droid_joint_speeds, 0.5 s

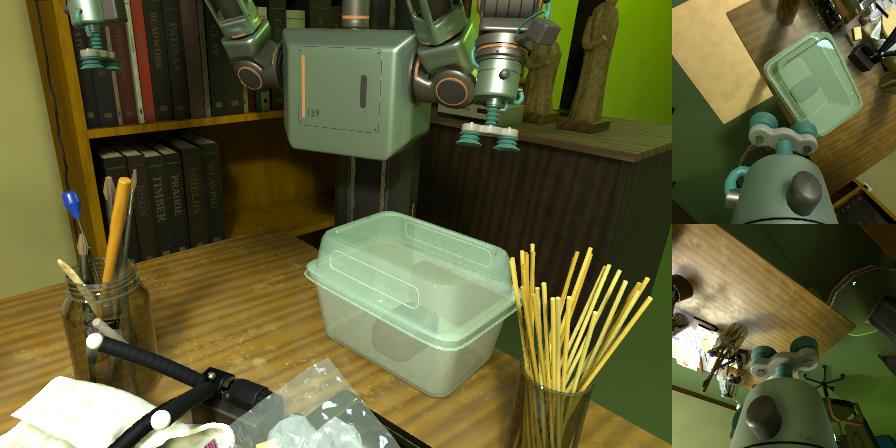R joints 148 3 19 77 13 -67 69, 614 -146 329, 6 16 -99, -92 -38 -12, 40. L joints 151 -16 -52 119 -48 -23 -165, 486 390 253, 34 3 -94, 37 -92 10, 40. Torso joints 552. Camera 1133 497 394, -83 -41 -37, -45 89 2

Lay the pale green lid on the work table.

[0.00, 0.00, 0.00, 0.00, 0.00, 0.00, 0.00, 0.00, -0.17, 0.04, 0.42, -0.28, 0.41, 0.25, 0.48, 0.00, -0.001]
